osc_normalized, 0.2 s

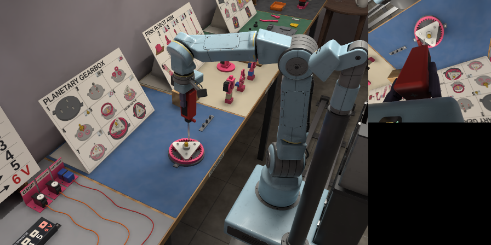R 402 106 228, 0 1 -100, 18 98 1, 41. Base. Camera -79 922 900, 40 -67 -62, -87 -50 -1

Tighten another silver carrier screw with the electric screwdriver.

[0.074, 0.044, 0.007, 0.007, 0.006, -0.001, 0.12, 0.000, 0.000, 0.000]
